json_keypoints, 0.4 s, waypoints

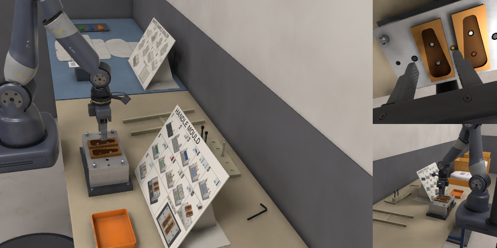R 327 -53 142, 0 0 -100, 0 -100 0, 52. Base. Camera 159 -1294 899, 32 81 -49, 94 -32 7
{"arm": {"points": [326.4, -53.3, 261.6, 326.9, -16.9, 141.8, 327.0, -88.9, 141.5]}, "base": [0.0, 0.0, 0.000]}

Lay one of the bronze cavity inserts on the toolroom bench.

{"arm": {"points": [326.5, -52.5, 225.6, 326.4, -16.9, 105.5, 326.5, -88.9, 105.7]}, "base": [0.1, 0.0, 0.000]}
